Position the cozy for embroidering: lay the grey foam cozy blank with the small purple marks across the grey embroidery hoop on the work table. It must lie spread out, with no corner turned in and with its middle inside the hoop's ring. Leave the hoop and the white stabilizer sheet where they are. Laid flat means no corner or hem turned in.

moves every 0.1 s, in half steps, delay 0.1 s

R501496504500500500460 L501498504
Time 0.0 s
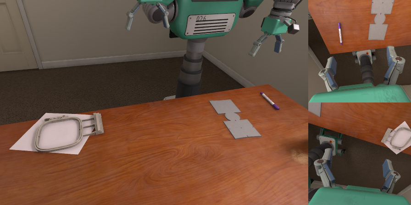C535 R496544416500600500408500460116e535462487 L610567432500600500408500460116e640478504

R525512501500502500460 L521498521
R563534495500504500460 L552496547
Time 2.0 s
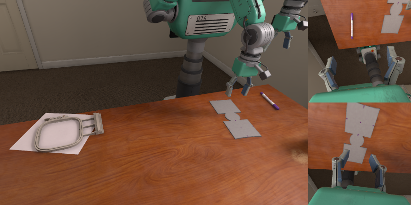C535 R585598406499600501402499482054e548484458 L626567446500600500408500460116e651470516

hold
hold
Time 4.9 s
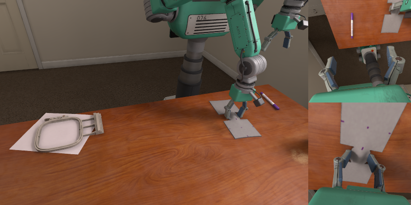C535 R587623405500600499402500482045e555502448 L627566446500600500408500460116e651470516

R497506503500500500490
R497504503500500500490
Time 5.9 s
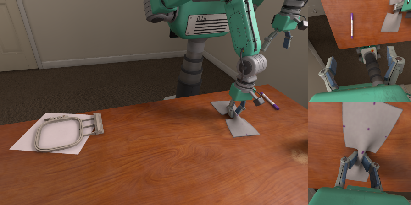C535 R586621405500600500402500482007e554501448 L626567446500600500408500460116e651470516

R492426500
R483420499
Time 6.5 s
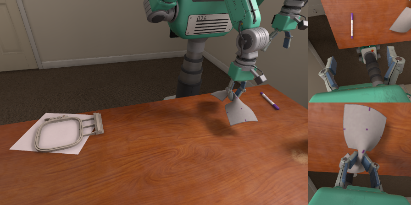C535 R578598403500600500402500482007e545485454 L627567446500600500408500460116e651470516

R452472492
hold
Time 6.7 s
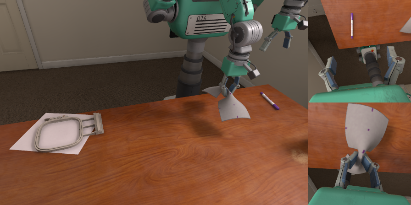C535 R570594402501600500402501482007e539481454 L626567446500600500408500460116e651470516

hold
hold
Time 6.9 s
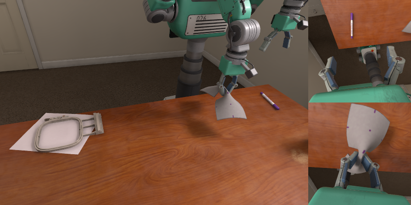C535 R569594401501600500402501482007e537480454 L626567446500600500408500460116e651470516

R501496502
hold
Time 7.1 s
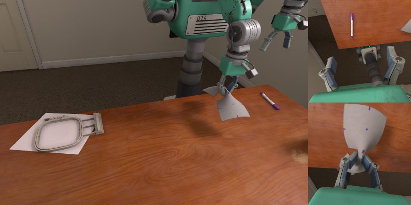C535 R569594401500600500402500482007e537480454 L626567446500600500408500460116e651470516

hold
R501496504
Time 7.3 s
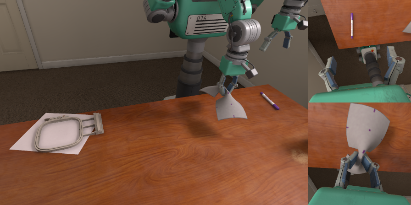C535 R569594401500600500402500482007e537480454 L626567446500600500408500460116e651470516

hold
hold
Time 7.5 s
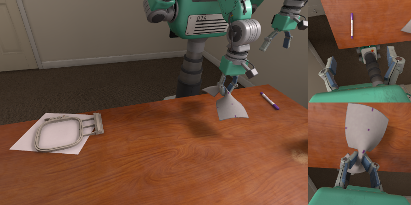C535 R569594402500600500402500482007e537480454 L626567446500600500408500460116e651470516

hold
hold
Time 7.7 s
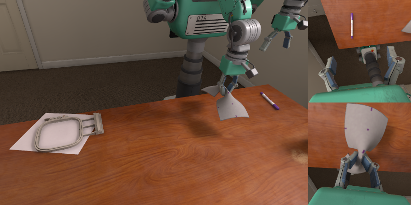C535 R569594402500600500402500482007e537480454 L626567446500600500408500460116e651470516

R456496492
R411496483498496501500
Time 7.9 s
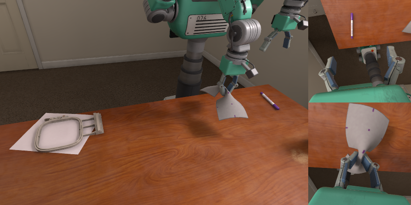C535 R569594401500600500402500482007e537480454 L626567446500600500408500460116e651470516

R391496479500496500500
R394498480500496500500
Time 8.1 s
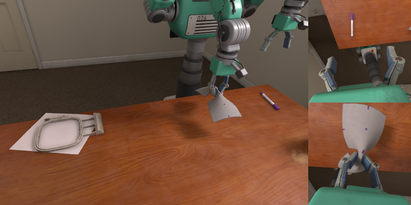C535 R558593399500600500402500480007e532478453 L627567446500600500408500460116e651470516

R396498479500496500500
R396496479501496502500
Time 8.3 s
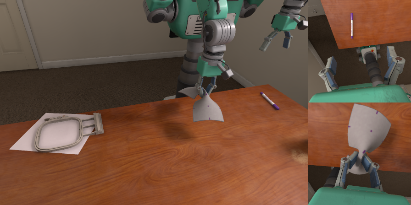C535 R546594397501600500402501479007e524477451 L626567446500600500408500460116e651470516

R396496479501496502500
R396496479498496501500
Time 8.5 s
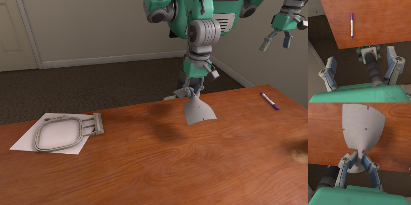C535 R535594394500600500403500477007e516477449 L626567446500600500408500460116e651470516

R396496479498496501500
R398496481501496502500
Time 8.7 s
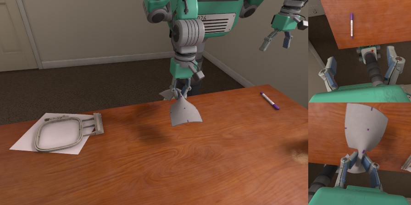C535 R523594392501600500403501476007e508476448 L626567446500600500408500460116e651470516

R397496479501496502500
R399496478499496502500
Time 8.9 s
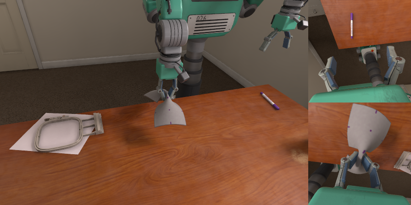C535 R512594389501600501403501474007e501477447 L626567446500600500408500460116e651470516

R397496479499496502500
R398496481
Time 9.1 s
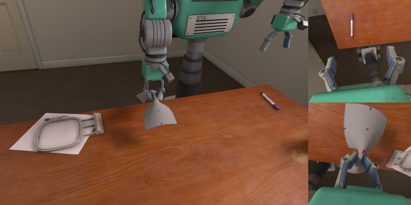C535 R500594387500600500404500473007e493478446 L626567446500600500408500460116e651470516

R398496481500496500500
R397494479498496501500
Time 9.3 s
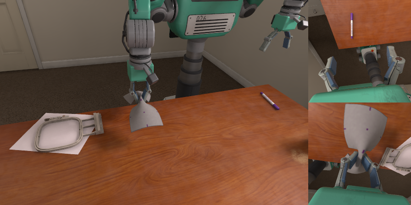C535 R489594384500600500404500472007e486480446 L626567446500600500408500460116e651470516

R396496479499496502500
R398496481501496502500e436534496
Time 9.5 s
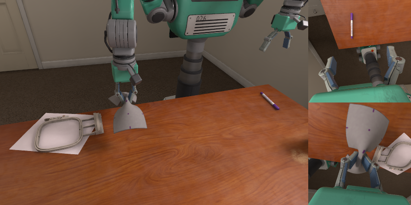C535 R478593382501600500404501471007e479482446 L626567446500600500408500460116e651470516

R399496478500496500500
R397496479498496501500
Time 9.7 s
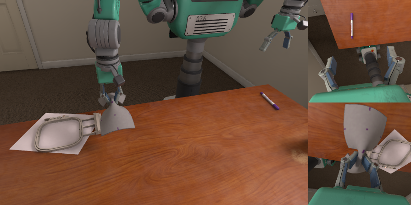C535 R466594379501600501405501469007e472485446 L626567446500600500408500460116e651470516

R397496479499496502500
R398496481499496502500
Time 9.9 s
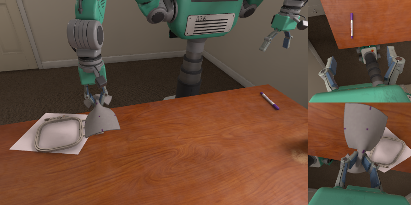C535 R455594377501600500405501468007e465489446 L626567446500600500408500460116e651470516

R398496481499496502500
R398500481498496501500
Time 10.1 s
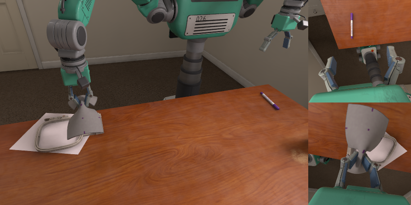C535 R444594374500600500406500466007e459493446 L626567446500600500408500460116e652470516

R409522484500496500500
R425550487
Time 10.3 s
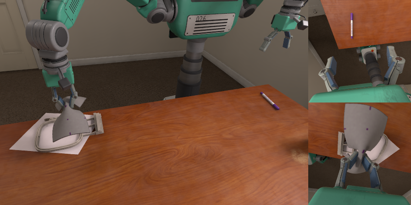C535 R433594372501600500406501465007e454498446 L626566446500600500408500460116e652470516

R458570492499498502500
R485580498
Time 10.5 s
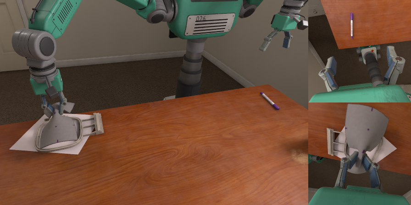C535 R425601371501600501407501464007e451506443 L626567446500600500408500460116e652470516

R501572502
R503560503
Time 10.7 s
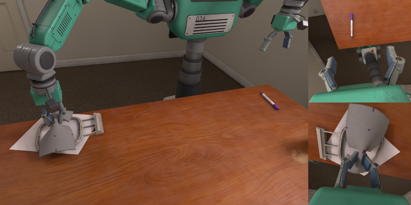C535 R424611370500600501407500464007e450512441 L626567446500600500408500460116e652470516

R505544503
R503532503
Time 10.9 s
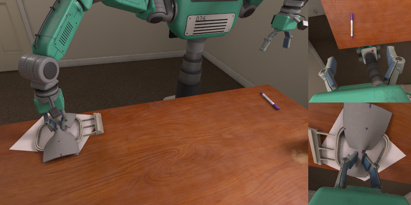C535 R424617370500600500407500464007e450516439 L626567446500600500408500460116e652470516

R501514504
R501502504
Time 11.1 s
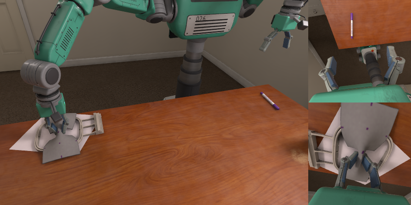C535 R424620370500600500407500464007e450519438 L626567446500600500408500460116e652470516

hold
hold
hold
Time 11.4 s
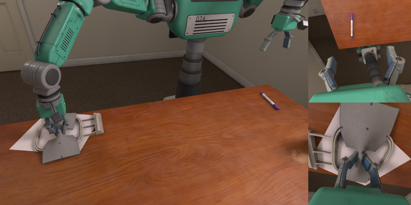C535 R424621370500600500407500464007e450519438 L626567446500600500408500460116e652470516

hold
R504496505
hold
R503494503
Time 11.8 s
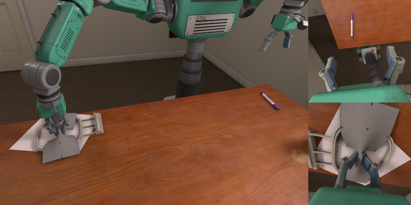C535 R424621370500600500407500464007e450519438 L626567446500600500408500460116e652470516

hold
hold
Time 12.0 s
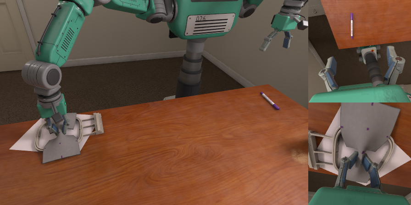C535 R425621370500600500407500464007e450519438 L626567446500600500408500460116e652470516

hold
R501494504500500500540
R501494504500500500540
R501492504500500500540
R501492504500500500540
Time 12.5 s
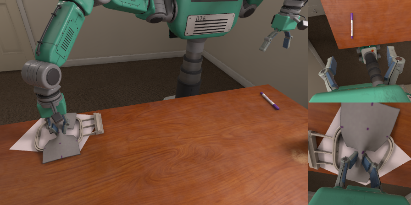C535 R425620370500600500407500464007e450519438 L626567446500600500408500460116e652470516

R501490504500500500540
R501486504500500500540
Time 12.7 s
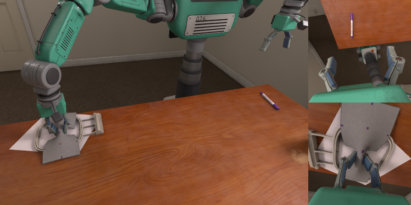C535 R425620371500600500407500464023e450519438 L626567446500600500408500460116e652470516

R501474504498500501525
R501460504498500501540
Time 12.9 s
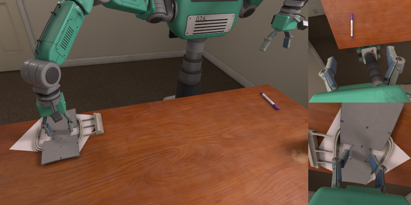C535 R425619371500600500407500464063e450518438 L626567446500600500408500460116e652470516

R502446506500500500540
R501436510500500500531
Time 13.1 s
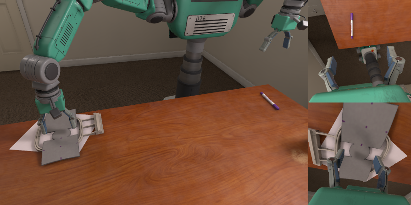C535 R424616371500600499407500464085e449515439 L626567446500600500408500460116e652470516

R498426515
R494416521
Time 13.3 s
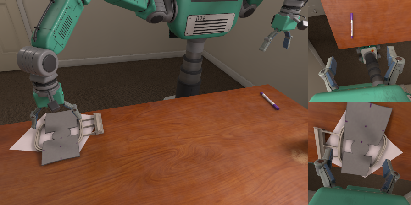C535 R424609371500600499407500464116e449511441 L626567446500600500408500460116e652470516

R490410524
R491414526e492464530
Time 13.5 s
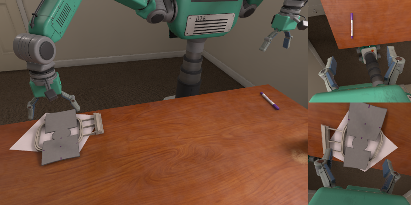C535 R424601373500600499407500464116e449505445 L626567446500600500408500460116e652470516

R496446520
R499480511
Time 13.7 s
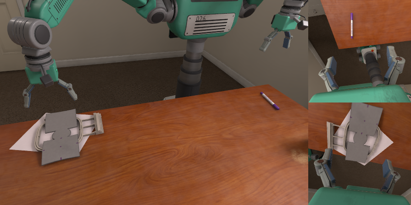C535 R422591375500600499407500464116e449500449 L626567446500600500408500460116e652470516

hold
hold
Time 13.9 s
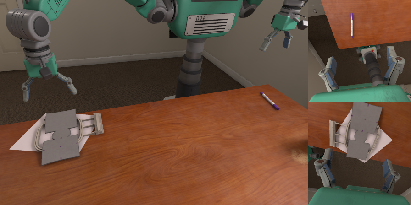C535 R422589377500600499407500464116e448499450 L626566446500600500408500460116e652470516

hold
hold
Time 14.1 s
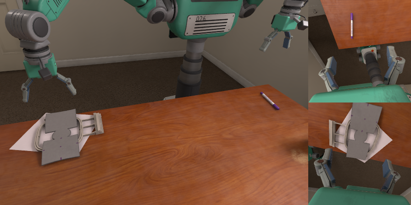C535 R422589376500600500407500464116e448499450 L626567446500600500408500460116e652470516

hold
hold
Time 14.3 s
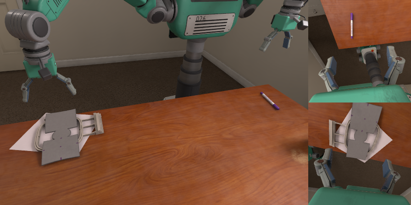C535 R422589376500600500407500464116e448499450 L626567446500600500408500460116e652470516

hold
hold
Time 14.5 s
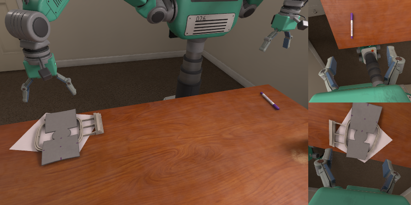C535 R422589376500600500407500464116e448499450 L626567446500600500408500460116e652470516

hold
hold
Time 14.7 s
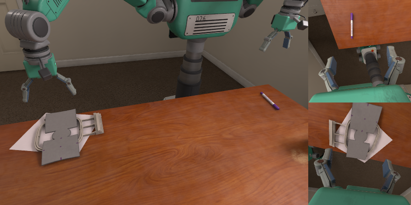C535 R422589376500600500407500464116e448499450 L626567446500600500408500460116e652470516

done
